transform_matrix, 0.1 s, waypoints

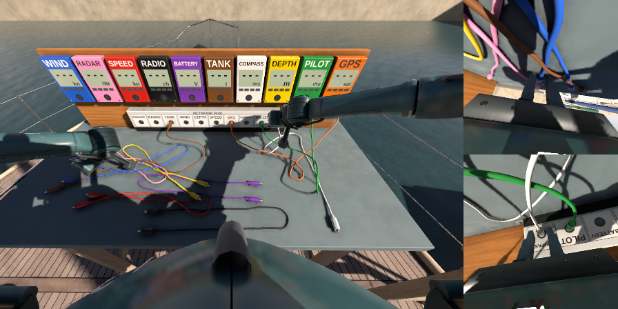R 641 -179 60, 71 -1 -71, 1 100 0, 25. L 478 459 16, 25 67 -70, -94 34 0, 20. Base. Head 0 46. Camera 109 -1 442, 70 0 -72, 0 -100 0
right matrix: -0.707 0.012 0.707 0.641 0.011 1.000 -0.006 -0.179 -0.707 0.004 -0.707 0.060; gripper: 0.025
left matrix: -0.239 -0.939 0.246 0.478 -0.660 0.343 0.668 0.459 -0.712 -0.003 -0.703 0.016; gripper: 0.020
base: 0.000 0.000 0.000
head: -0.001 0.801

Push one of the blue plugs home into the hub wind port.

right matrix: -0.703 0.020 0.711 0.641 0.013 1.000 -0.015 -0.178 -0.711 -0.001 -0.703 0.059; gripper: 0.031
left matrix: -0.242 -0.937 0.251 0.481 -0.661 0.349 0.664 0.459 -0.710 -0.005 -0.704 0.013; gripper: 0.000
head: -0.012 0.795
